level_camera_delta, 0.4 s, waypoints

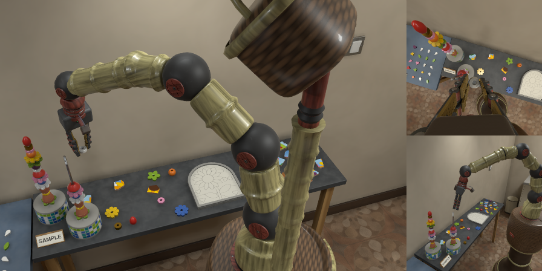R -420 906 1031, -12 98 17, 81 -1 59, 29. Base. Camera 2047, -1 64 77, 100 1 0

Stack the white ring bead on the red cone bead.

R446491469500487500490 B500500500
